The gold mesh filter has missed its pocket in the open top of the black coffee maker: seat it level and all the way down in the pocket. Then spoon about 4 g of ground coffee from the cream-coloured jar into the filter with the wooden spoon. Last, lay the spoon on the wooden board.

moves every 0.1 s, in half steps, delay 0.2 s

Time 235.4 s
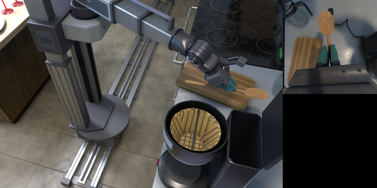C550 R583657397569569479471500404010e532622425

R500448500e500456500
R500452500e501456499
R500460500e504456499
R500472500e504468499
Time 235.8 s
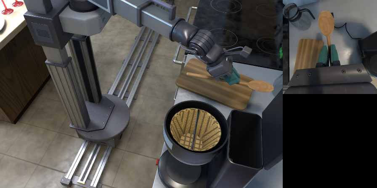C550 R583647397569570479471500404010e532612425

R500484500e501482499
hold
hold
R496504501501500501500
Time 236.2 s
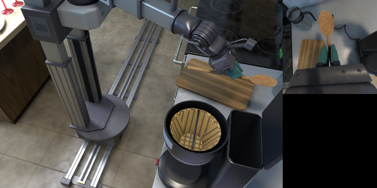C550 R583642397568571479471500404010e532607424

R477514506506498511500
R456528513510496524500
R432540517513494535500
R414544521516492544500
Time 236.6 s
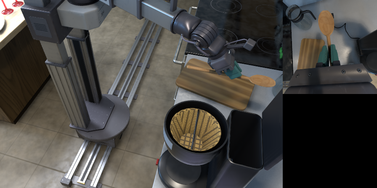C550 R578645398562577483472501404010e530607424

R404542523517492548500
R402534521517492548500
R415524517513494541500
R435514511510496533500
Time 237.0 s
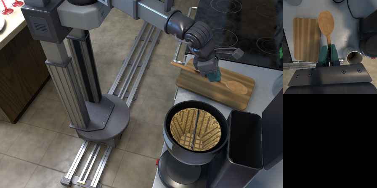C550 R562652402538592494476503403010e525607423

R458508508507498521500
R476504504504498513500
R489504500
R496502499500500503500
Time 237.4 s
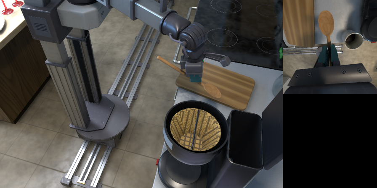C550 R549655404520598501478505403010e523607423

hold
hold
R473502513503496511500
R443504525504492524500
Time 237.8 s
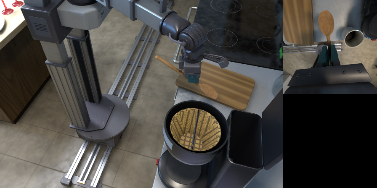C550 R548655404518598501478505403010e523607422

R415502534504490538500
R398498534506488548500
R388490527507484555500
R390480514504482558500
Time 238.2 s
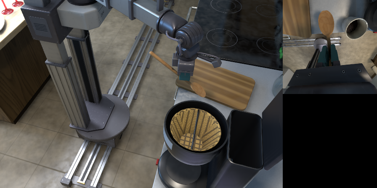C550 R532656410493600505484503401010e519607427

R401466491501478564500
R421454463500476565500
R472456426499478552500
R521466397497480537500
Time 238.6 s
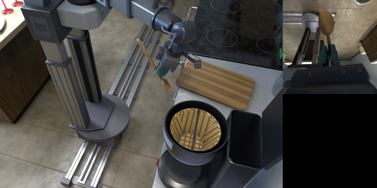C550 R513651410456590503496501400010e519607427

R564484391499486516500
R582498398500490500500
R579508418500494492500
R565510441500496489500
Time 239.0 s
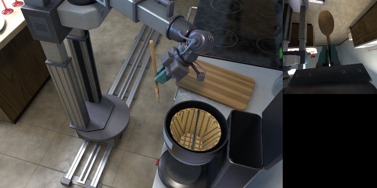C550 R519645390438578496508501400010e535607409

R541508468
hold
R501502499
hold
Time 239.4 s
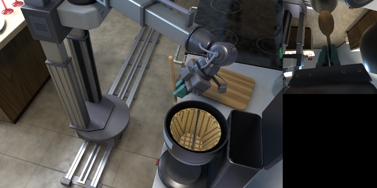C550 R530647380443582495511501401010e542607401

hold
hold
R500504500
R500514500e501514499
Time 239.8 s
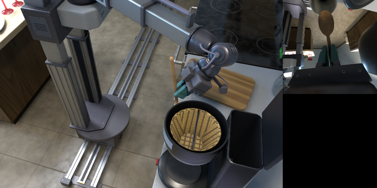C550 R530647380443582495511501401010e542607401

R500530500e501530499
R500546500e499540499
R500556500e496546499
R500558500e496546499
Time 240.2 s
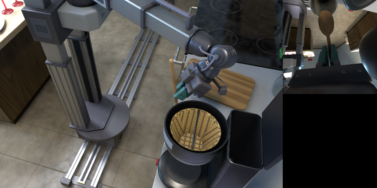C550 R530651380443582495511501401010e541613401

R500554500e499544499
R500556500e499544499
R500554500e499544499
R500554500e501546499
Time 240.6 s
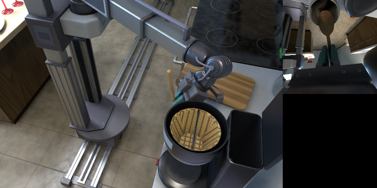C550 R530663380444583495511501401010e541623401

R500546500e504544499
R500532500e507536499
hold
hold
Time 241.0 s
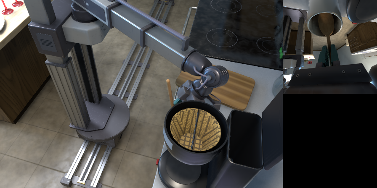C550 R530672380443582495511501401010e541632401

R500498500
hold
hold
hold
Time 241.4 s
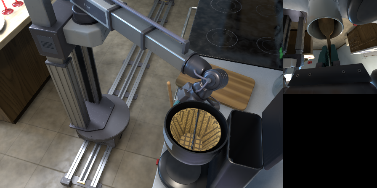C550 R530672380443582495511501401010e542632401

R500506500501500496500
R500512500503500489500
R497514500503500483500
R497516500503500480500
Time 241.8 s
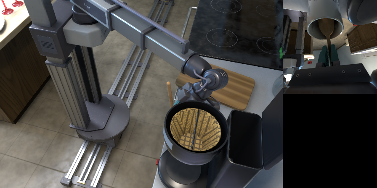C550 R530673380446584495511501401010e540633401

R500516500503500480500
R500516500503500480500
R503514500503500480500
R506512500503500480500
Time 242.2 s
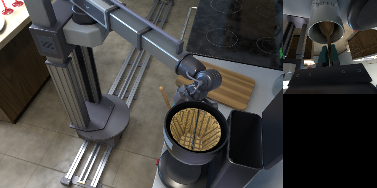C550 R530676380456590497511502401010e534632400

R510510501503500483500
R508508503503500486500
R504504501
hold
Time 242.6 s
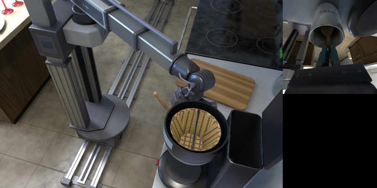C550 R531679380469595499511503401010e531632400

hold
hold
R500496500
R500484500e500484500
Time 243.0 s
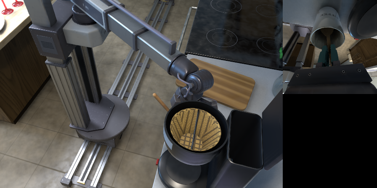C550 R532679380471596499511503401010e530632400

R500468500e500468500
R500456500e500458500
R500456500e500456500
R501468501e500468500
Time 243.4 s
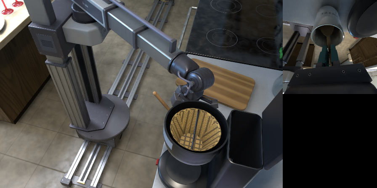C550 R532675380471596499511503401010e530627400

hold
R500498500
hold
hold
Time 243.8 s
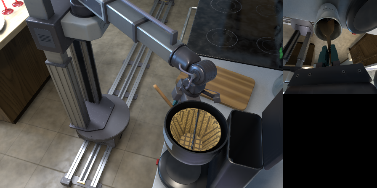C550 R532669380471596499511503401010e531623400

hold
R500500500500500497500
R493504499501500490500
R484506496504500482500
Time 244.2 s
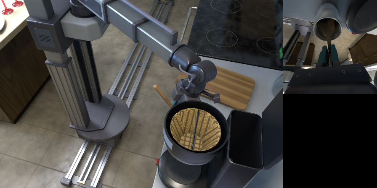C550 R532669380471596499511503401010e530623400

R476510496504500473500
R475508497504500467500
R472506497506500466500
R472502494506500466500
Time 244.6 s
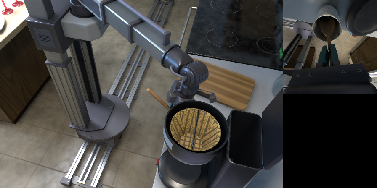C550 R527671379489599502512504401010e519623399

R473498496507500465500
R473494496506500463500
R470490496504500465500
R470486496506500466500
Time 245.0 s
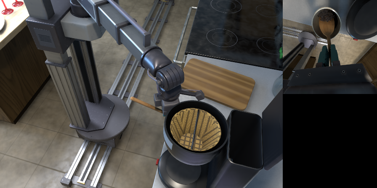C550 R522671379512599507513505401010e502623397

R472482494506500466500
R475478494507500465500
R480476497506500466500
R484472499506500466500
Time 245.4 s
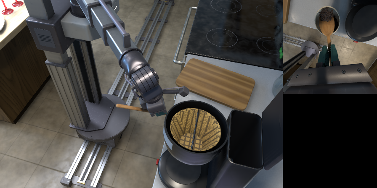C550 R516667377540591511514506401010e487623395

R487468499506500466500
R490466499506500466500
R496468499506500472500
R499474499506500477500
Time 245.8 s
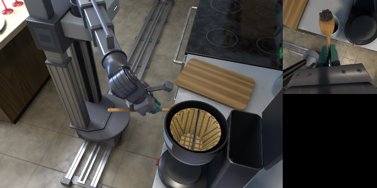C550 R513661377561578514516506401010e475623394

R500484500503500486500
hold
hold
hold
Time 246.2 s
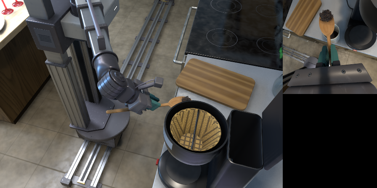C550 R512657377569570516516506402010e472623393

hold
hold
R500498500
R500488500e500488500
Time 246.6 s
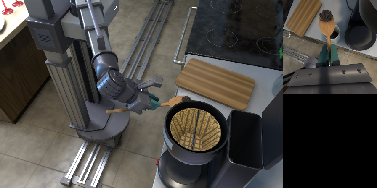C550 R512657377569570516516506402010e472623393

R500474500e501472501
R500458500e500462500
R500448500e497456500
R500442500e496454499
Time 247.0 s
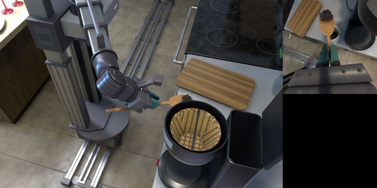C550 R513653377569570516516506402010e472618393

R500442500e497454500
R500448500e499456501
R500448500e500456500
R500448500e500456500
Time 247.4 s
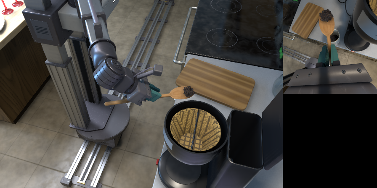C550 R513641377570569516517506402010e471608393

R500448500e500456500
R500448500e500456500
R500448500e500456500
R500450500e501456501
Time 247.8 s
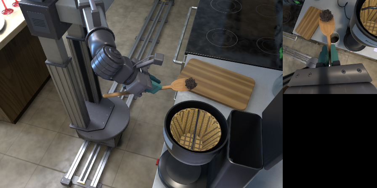C550 R513633377570569516517506402010e471598393

R500460500e504456501
R500474500e504468501
Re501488501
hold
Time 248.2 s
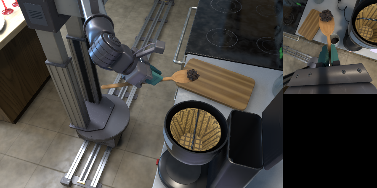C550 R513623377569571516516506402010e472589393

hold
hold
R489498523500502500500
R476498547
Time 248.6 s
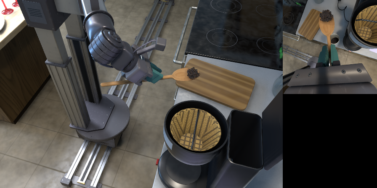C550 R513623377569570516516506402010e472589393

R466498571500504500500
R460500582500504500500
R456500583500506500500
R456500566500508500500
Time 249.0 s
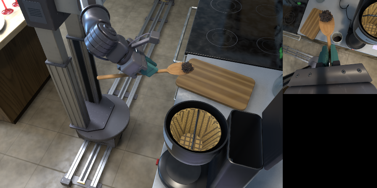C550 R506623390570570514514506401010e465589408

R472500503500508500500
R493500436500506500500
R509502398503504500500
R514500395
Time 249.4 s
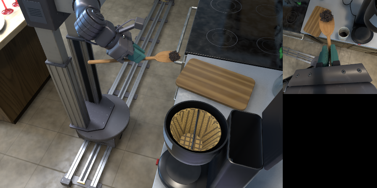C550 R500623395570570510509505401010e460589412

R514500398499504499500
R513500402
R514500401
R516500402500502500500
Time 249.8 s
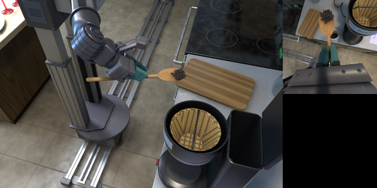C550 R502623373571570509507506400010e463589390

R516498402
R516498402
R516500402499502501500
R514502410496502501500
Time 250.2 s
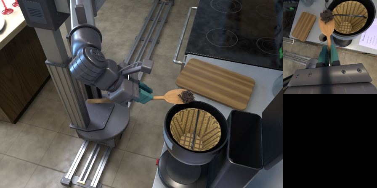C550 R506623352571570509506506400010e466589369

R509502443480502500500
R503502483465500501500
R500498506456500501500
R500496506455500503500
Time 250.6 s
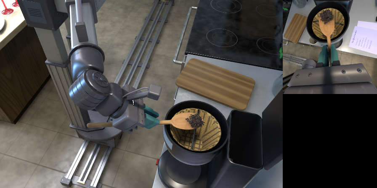C550 R508623336571571501505497400010e469589361

R500496503456498504500
R500494500456498507500
R500492503456496510500
R500490503456496510500
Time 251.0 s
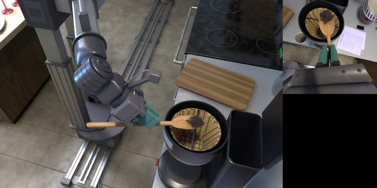C550 R508623337569570479507465406010e469589373

R501488501458496511500
R503486500459494513500
R504486501460492514500
R503486500460492517500
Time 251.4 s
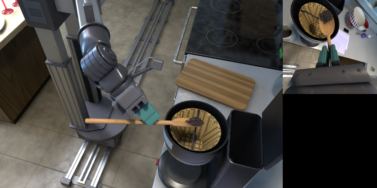C550 R508620337564565460514438423010e471589382

R504486501460490517500
R506484503462490518500
R507482501462488518500
R506482500462486518500
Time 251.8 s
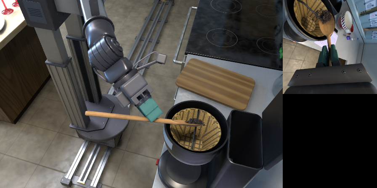C550 R509617337560559446528421445010e474589388

R507482499465484518500
R508482500466484520500
R510484501466482520500
R511484503466482520500
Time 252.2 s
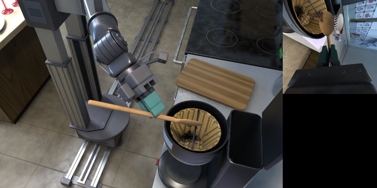C550 R511614337558552437544415471010e475589392

R510486501472486517500
R507488501477488514500
hold
R500498500496498501500
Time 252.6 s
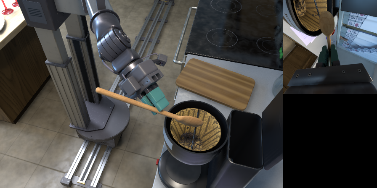C550 R513610338559545433559419498010e476589394

hold
R500500500
hold
R500500500501502499500
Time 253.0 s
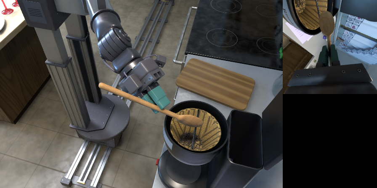C550 R513610338559544433560420500010e476589394

R503504497513508487500
R507508493527516476500
R513514493541522468500
R518518499554524463500
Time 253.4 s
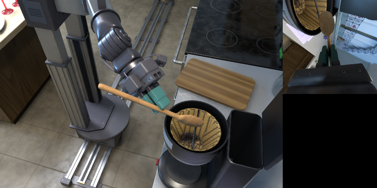C550 R514610337559544433554416493010e477589393

R524524507561524462500
R528526514565520463500
R534526523569516468500
R537524531571512472500
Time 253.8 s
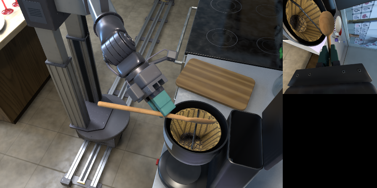C550 R519615338563555444522419446010e480589389

R538522541574508475500
R538520550575504479500
R535516555576500483500
R531510559574498489500
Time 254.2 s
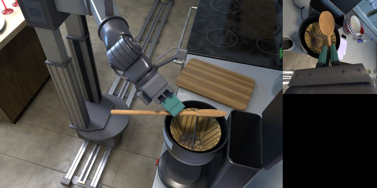C550 R526619345570564468506450414010e484588383

R521502552564498496500
R514498542552496499500
R507498524530498499500
hold
